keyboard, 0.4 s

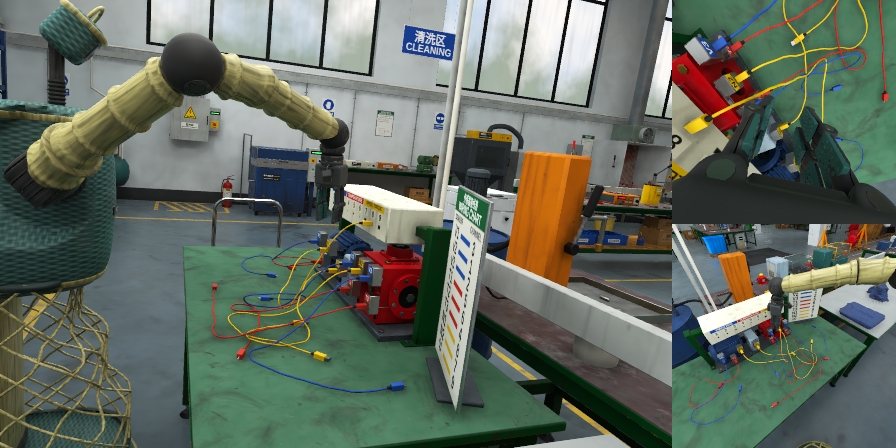R 3 229 1356, 4 99 9, -90 0 45, 36. Base. Camera 533, 2 18 98, 100 -10 0

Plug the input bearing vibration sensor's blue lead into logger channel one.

> a47 f56 w22 q39
